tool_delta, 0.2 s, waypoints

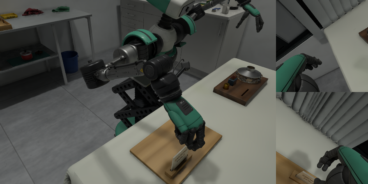R 137 422 381, 1 100 0, 70 0 -72, 23, tips 15 29 124, 23 66 125, 6 67 125, -10 40 66, -21 39 59. L 662 349 1192, 0 100 0, -79 -1 62, 96, tips 15 12 123, 21 -106 124, 4 -106 125, -13 -107 122, -28 -104 102. Base. Camera 1448, 0 57 82, 100 -1 0

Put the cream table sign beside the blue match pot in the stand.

R492501505500499500502t500498501i500501501m500500500r500500500l500500500 L500500500 B500500500
